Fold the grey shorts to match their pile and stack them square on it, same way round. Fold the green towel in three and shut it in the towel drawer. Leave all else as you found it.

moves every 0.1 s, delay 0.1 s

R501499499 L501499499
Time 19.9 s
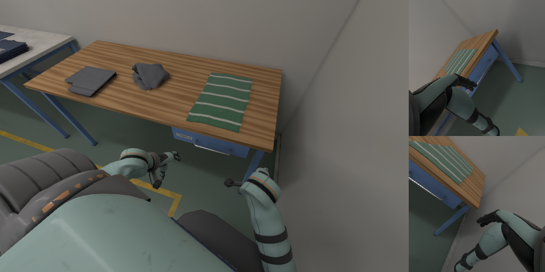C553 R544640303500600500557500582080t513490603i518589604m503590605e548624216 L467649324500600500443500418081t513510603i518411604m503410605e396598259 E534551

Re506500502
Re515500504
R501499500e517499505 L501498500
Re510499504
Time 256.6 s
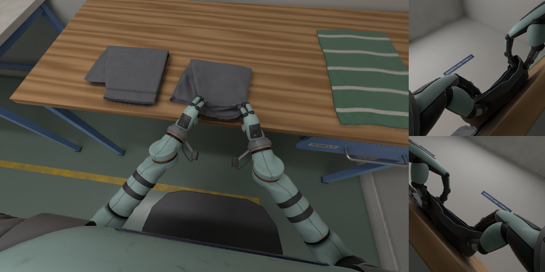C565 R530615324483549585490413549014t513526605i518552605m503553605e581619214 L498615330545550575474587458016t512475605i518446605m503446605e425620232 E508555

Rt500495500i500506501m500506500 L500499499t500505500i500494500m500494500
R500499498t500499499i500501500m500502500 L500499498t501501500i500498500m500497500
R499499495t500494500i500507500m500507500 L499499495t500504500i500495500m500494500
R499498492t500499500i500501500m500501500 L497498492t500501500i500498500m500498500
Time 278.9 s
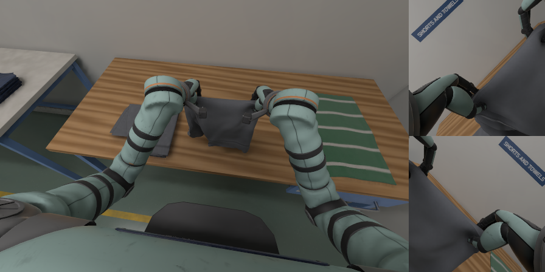C557 R541596338495596528507472596002t515534603i518549606m503549605e578612264 L496596346514596525477528407005t513470604i518452606m502452605e441613285 E508555

B499508500
B497518500
L494498499500500500500 B495528500
B493537500
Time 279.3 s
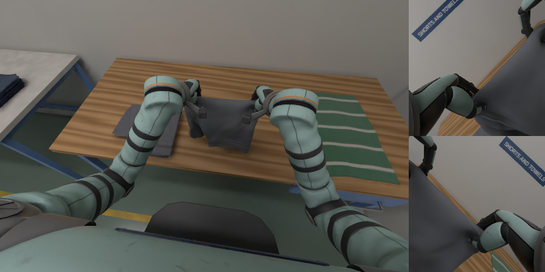C557 R541596338494596528507472596002t515534603i518549606m503549605e577612264 L495596345513596525477527407005t513470604i518452606m502452605e439613284 E508555

B491546501
B490554501
B490559500
B489562500
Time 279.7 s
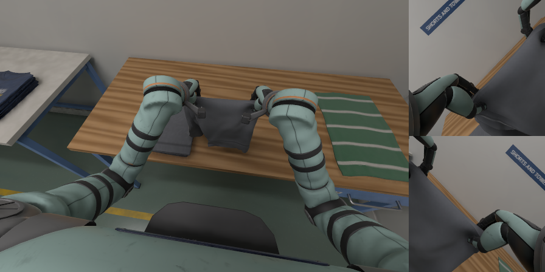C557 R541596338495596528507472596002t515534603i518549606m503549605e580612265 L495596346514596525477527407005t513470604i518452606m502452605e443613285 E508555

B488564501
B488564501
B489562500
B490559500
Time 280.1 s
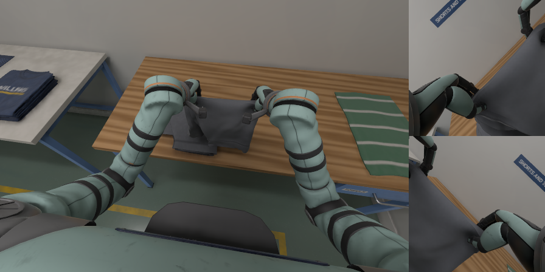C557 R542596338495596528507472596002t515534603i518549606m503549605e582612264 L496596346514596525477527407005t513470604i518452606m502452605e445613285 E508555

L500498499 B490554500
B491548500
B493540501
B495530501
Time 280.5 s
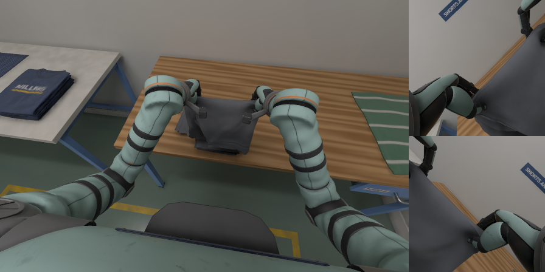C557 R542596338495596528507472596002t515534603i518549606m503549605e582612264 L496596346514596525477527407005t513470604i518452606m502452605e445613285 E508555

B496520500
B498510500
hold
hold
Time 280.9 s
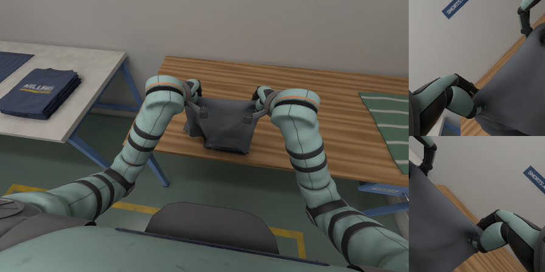C557 R542596338495596528507472596002t515534603i518549606m503549605e580612264 L497596346514596525477527407005t513470604i518452606m502452605e443613285 E508555

hold
hold
hold
R498498498 L498498498
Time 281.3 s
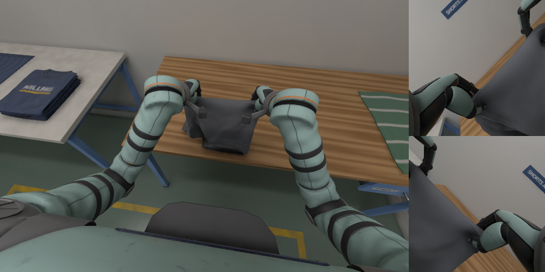C557 R541596338495596528507472596002t515534603i518549606m503549605e577612264 L496596345513596525477527407005t513470604i518452606m502452605e440613285 E508555

hold
R501498499 L500498499
hold
hold
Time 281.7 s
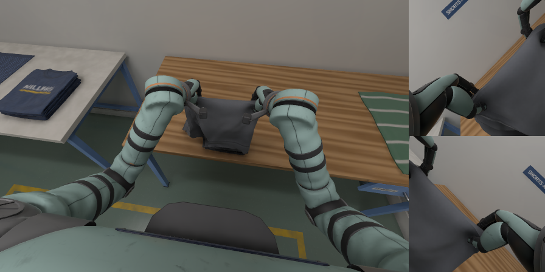C557 R541596338495596528507472596002t515534603i518549606m503549605e578612264 L496596345514596525477527407005t513470604i518452606m502452605e441613285 E508555

hold
hold
hold
hold
hold
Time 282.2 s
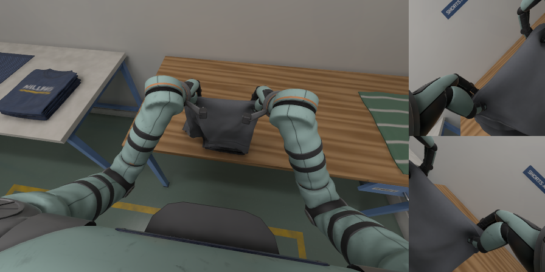C557 R541596338495596528507472596002t515534603i518549606m503549605e578612264 L496596345514596525477527407005t513470604i518452606m502452605e441613285 E508555

hold
L499498499
hold
R500498499 L499498499500500500500
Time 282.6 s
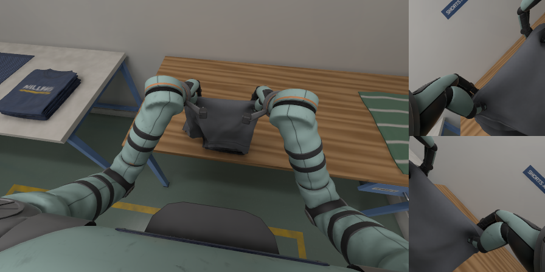C557 R541596338495596528507472596002t515534603i518549606m503549605e578612264 L496596345514596525477527407005t513470604i518452606m502452605e441613285 E508555

R500503501499500500500 L498503501
R499509504498500500500 L497509504499500500500
R498512506498500500500 L497512506498500500500
R499512507498500500500 L497512507498500501500
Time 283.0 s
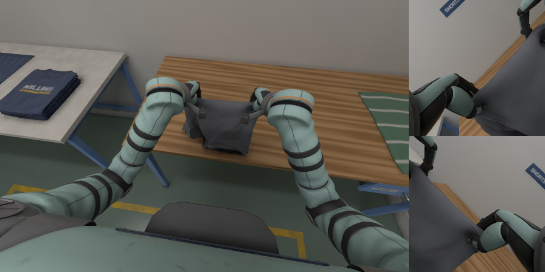C557 R541599340495596526507474596002t515534603i518549606m503549605e578612264 L496599347514596523476526406005t513470604i518452606m502452605e439613284 E508555

R500511508498500500500 L498511507498500501500
R501510508498500500500 L500510507497500500500
R502509508497500500500 L500509508497500501500
R502508509497500500500 L500508509498500501500
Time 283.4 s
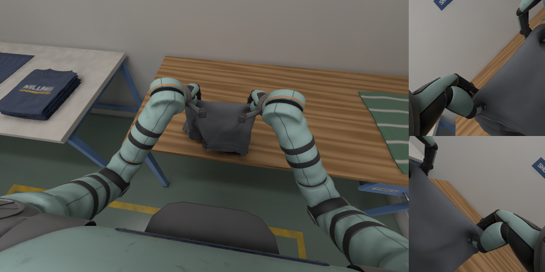C557 R541605343495597522507478597002t515534603i518549606m503549605e579612264 L496605350513597519476522405005t513470604i518452606m502452605e438613285 E508555

R502508509498500500500 L500508509498500500500
R501507510498500501500 L500508510497500501500
R502507510497500501500 L500507510497500501500
R502507510497500500500 L500507510498500501500
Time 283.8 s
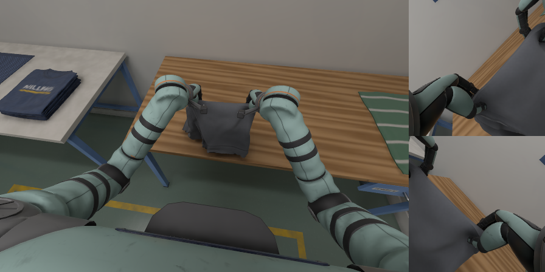C557 R542609348494598518507482598002t515534603i518549606m503549605e580611266 L496609355511598514475517405006t513470604i518452606m502452605e438611287 E508555

R502508510497500500500 L501507511498500501500i498523489
R502507511497500500500 L501507511498500501500
R502507511498500500500 L500508510497500500500
R502508510498499500500 L500508510497500501500
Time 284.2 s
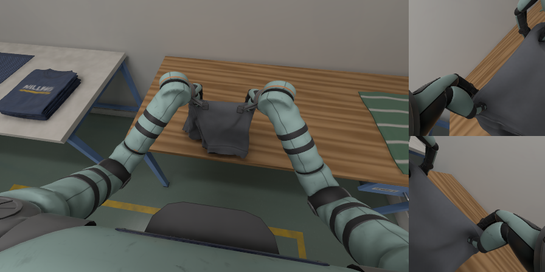C557 R542613353494599513507488599002t515534603i518549606m503549605e579609269 L497614360510599511475513404006t513471604i517453606m502452605e438610289 E508555

R502509510497499500500 L501508511498500501500t504469485i499523488
R502509510497500500500 L501509510497500501500
R502509510497500500500 L500509510497500501500
R502509510497500500500 L500509511497500501500
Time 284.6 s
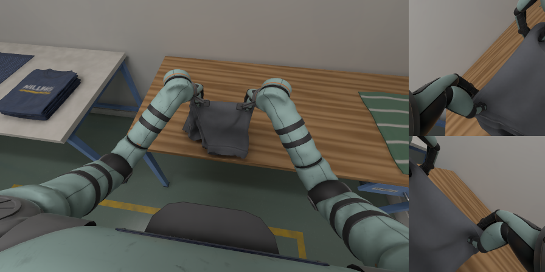C557 R543618358494599508506492600002t515534603i518549606m503549605e579607272 L498619365509599505475507404006t513471604i517453606m502452605e440608292 E508555

R502510511497500500500 L500510511497500501500m502512494
R502510511497500501500 L501510510497500501500
R502510510497500501500 L501510510497500501500
R502510510497500500500 L500509511498500501500i498523488
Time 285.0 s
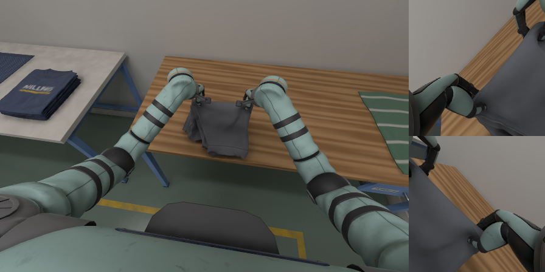C557 R544624363493600503506498600002t515534603i518549605m503549605e579604275 L499624370507600500474502403006t513471604i517453606m502453605e441605295 E508555

R502506507 L500506507499500500500
Lt504468484
hold
hold
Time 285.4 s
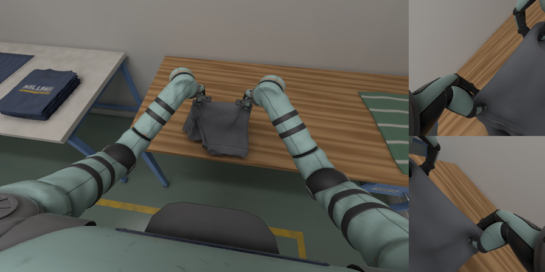C557 R544626365493600501506500600002t515534603i518549605m503549605e578603277 L499627372507600498474500403006t513471604i519453606m502453605e442603297 E508555

hold
hold
hold
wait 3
R500489494501500500500e504499500 L498489494501500500500
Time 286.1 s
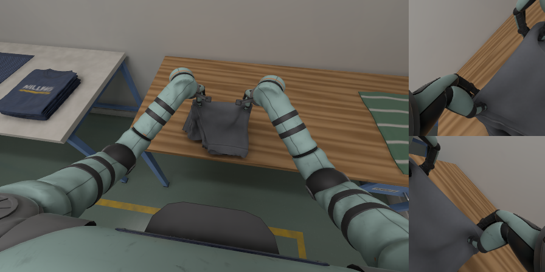C557 R544626365493600501506500600002t515534603i518549605m503549605e578603277 L499627372507600498474500403006t513471604i519453606m502453605e442604297 E508555

R499481489502500500500 L497480489502500500500
R498478486502500500500 L497478486502500500500e495501498
R498479485502500500500 L497479486502500500500
R498480485502500500500 L497480486502500500500
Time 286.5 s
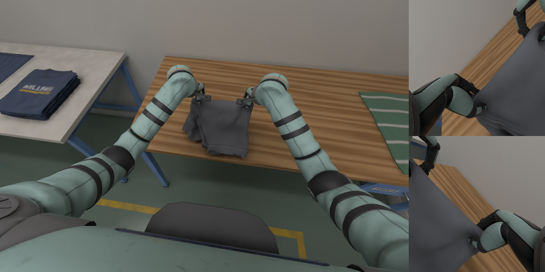C557 R544620361493600503506497600002t515534603i518549605m503549605e579603276 L498620368508600501474503403006t513471604i519453606m502453605e441604296 E508555

R498481485502500500500 L497481485502500500500
R498482485502500500500 L497483484502499499500
R498483484502500499500 L496484484502499499500
R498484482502501499500 L496484483502500500500
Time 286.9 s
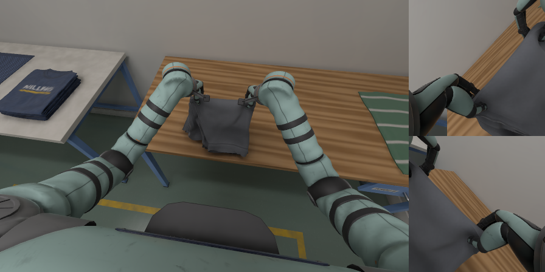C557 R543613356493600507506494600002t515534603i518549605m503549605e579605273 L497613363509600504475506403006t513471604i519453606m502453605e440606293 E508555

R498484481502501500500 L497484481502500500500
R498484481502500500500 L497484480502500500500
R498485480502500500500 L496485480502500500500
R497486479502500500500 L496486480502500500500
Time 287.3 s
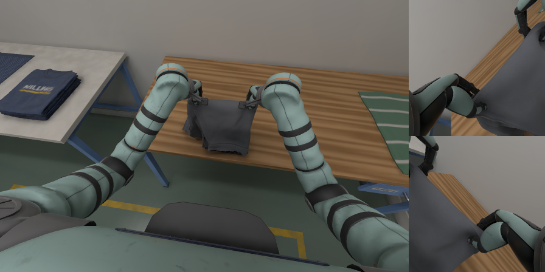C557 R542607349494599510507490599002t515534603i518549605m503549605e578608271 L496607356509599507475509404005t513471604i519453606m502453605e441609290 E508555

R497488479502500500500e498505494 L496487479e495503496
R497491479502500499500e504503495 L496491479502499499500e492502496
R497493479e504503494 L496494479e491503495
R498497479e504503493 L496497479500500500500e494504493
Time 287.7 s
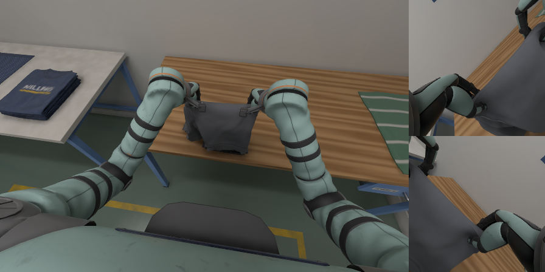C557 R540602339494599514506486599002t515534603i518549606m503549605e577610267 L495602347510599511475513404005t513471604i519453606m502453605e439611288 E508555

R497500478499500500500e502505491 L496500479
R497503478498500500500 L496503478498500501500
R498505479 L496505478
R498505481498500500500 L497505481498500501500
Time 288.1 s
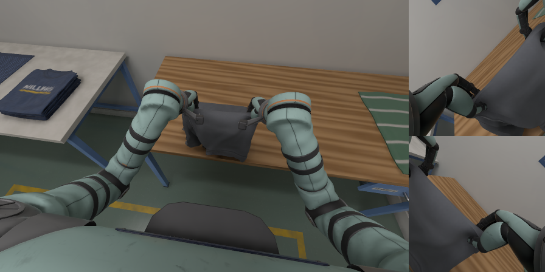C557 R539603330494599513506487599002t515534603i518549606m503549605e578613263 L493603338510599510475513404005t513471604i519453606m502453605e438614283 E508555

R498506484 L497506484
R498508488498500500500 L497508488498501500500
R499509491498500500500 L498510491
R499511492498500500500 L498511493498500501500
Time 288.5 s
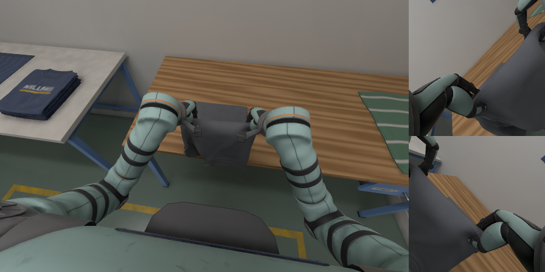C557 R538606324494599511506489599002t515534603i518549606m503549605e577616258 L492606331510599508475510404005t513471604i519453606m502453605e437617278 E508555

R499513493e503504489 L498512494e497504490
R500513495498500500500e503504489 L499513495499500500500e495504489
R500513496e505502492 L499513496499500500500e493502492
R500513498498500500500 L499513497498500501500e492501495
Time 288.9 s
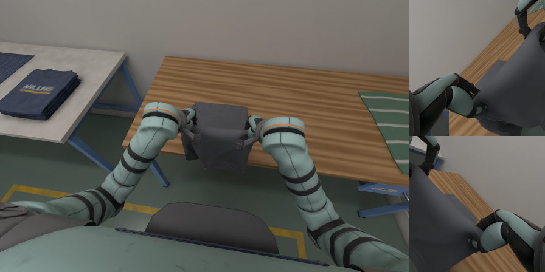C557 R537612321494599508506492599002t515534603i518549605m503549605e578618253 L492612329509599506474508404005t513471604i519453606m502453605e434618273 E508555

R501513499 L499513499498500501500
R501512500498499501500 L499512500498500501500
R500511499497499501500 L499512499498500500500
R500506499 L499507499
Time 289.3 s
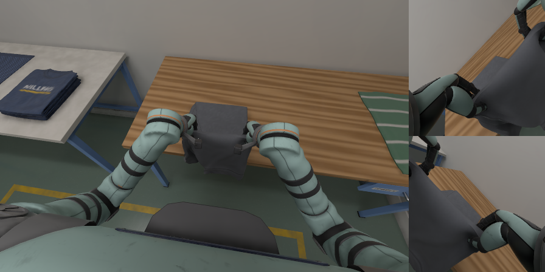C557 R537618321494600506506494600002t515534603i518549605m503549605e581618251 L492618328508600503474505403006t513471604i519453606m502453605e431619271 E508555

Rm501490496
hold
hold
R501499499m501490495
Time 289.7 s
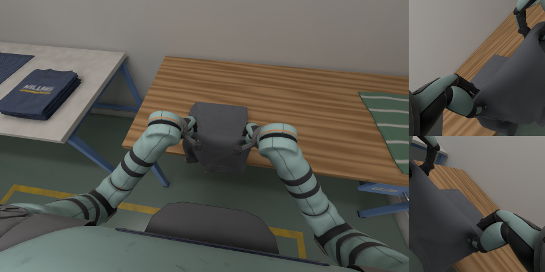C557 R537620321493600504505496600002t515534603i518549605m503548605e581618250 L492621328508600502474504403006t513471604i519453606m502453605e430619271 E508555

Ri498478489
hold
hold
hold
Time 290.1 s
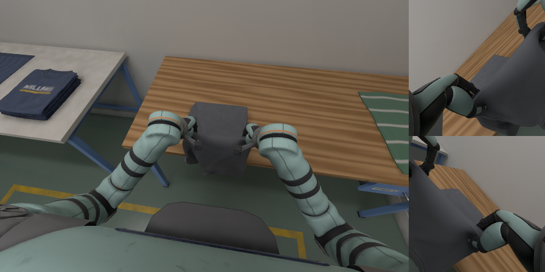C557 R537621321493600504505496600002t515533603i518549605m503548605e581618250 L492621328508600502474504403006t513471604i519453606m502453605e430619271 E508555

hold
L499498499500500501500
hold
hold
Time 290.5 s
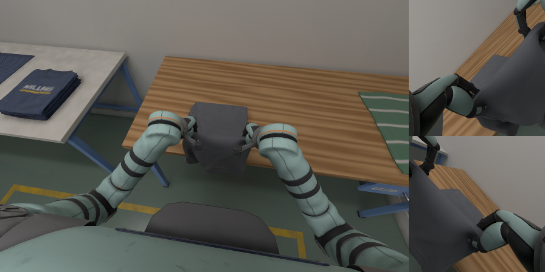C557 R537621321493600504505496600002t515533603i518549605m503548605e582618250 L492621328508600502474504403006t513471604i519453606m502453605e430619271 E508555

hold
hold
hold
hold
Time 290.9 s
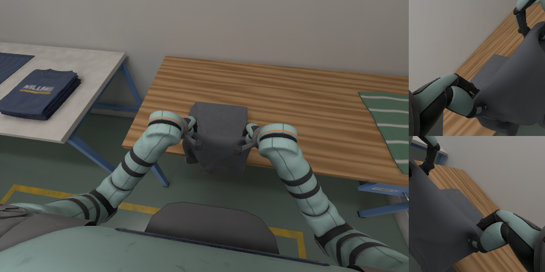C557 R537621321493600504505496600002t515533603i518549605m503548605e581618250 L492621328508600502474504403006t513471604i519453606m502453605e430619271 E508555

hold
hold
hold
hold
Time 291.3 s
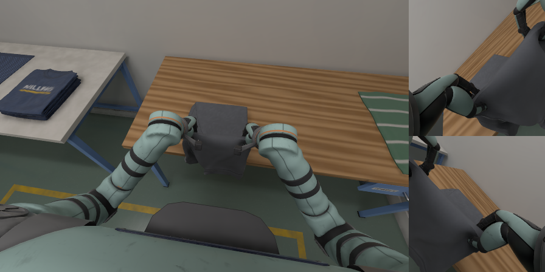C557 R537621321493600504505496600002t515533603i518549605m503548605e581618250 L492621328508600502474504403006t513471604i519453606m502453605e430619271 E508555

B503500500
B513500500
B527500500
L500501505499500500500 B540500500
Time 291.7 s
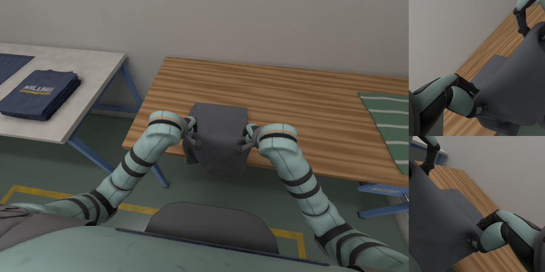C557 R537620322493600505505496600002t515533603i518549605m503548605e582618252 L492620329508600502474504403006t513471604i519453606m502453605e431619273 E508555

B549500500
B550500500
B544500500
L499496495 B532500500
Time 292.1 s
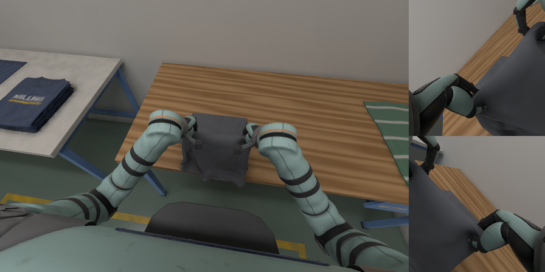C557 R537621321493600503505497600002t515534603i518549605m503548605e581618249 L492621328508600501474503403006t513471604i519453606m502453605e430618270 E508555

B516500500
R499494490
hold
hold
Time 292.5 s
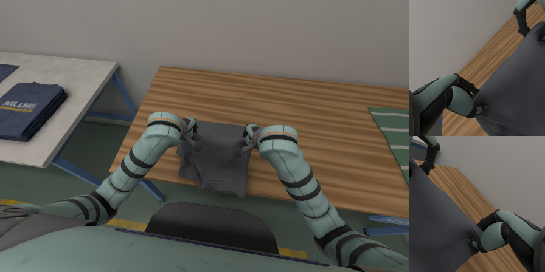C557 R537621319493600504505497600002t515534603i518549605m503548605e581618247 L491621326508600501474503403006t513471604i519453606m502453605e430619268 E508555

hold
hold
hold
hold
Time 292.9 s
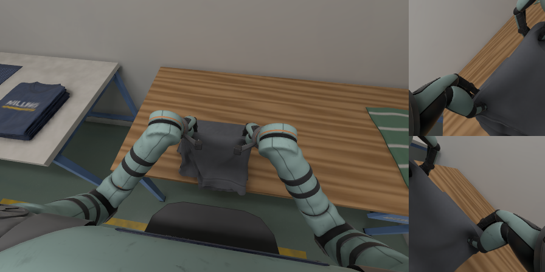C557 R537621321493600504505497600002t515534603i518549605m503548605e581618250 L492621328508600501474503403006t513471604i519453606m502453605e431619271 E508555

hold
hold
L500499499
hold
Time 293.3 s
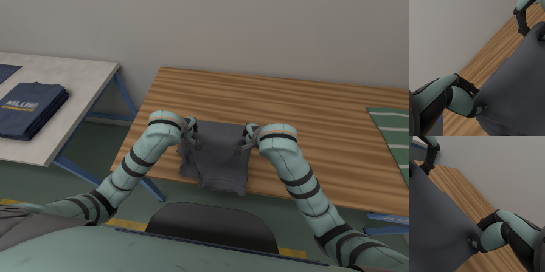C557 R537621321493600504505496600002t515534603i518549605m503548605e581618250 L492621328508600502474503403006t513471604i519453606m502453605e431619271 E508555

hold
hold
hold
R500498498
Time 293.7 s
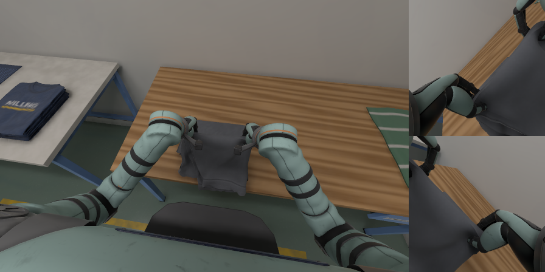C557 R537621321493600504505497600002t515534603i518549605m503548605e581618250 L492621328508600501474503403006t513471604i519453606m502453605e431619271 E508555

hold
hold
hold
R502501506499500500500 L501501505499500500500
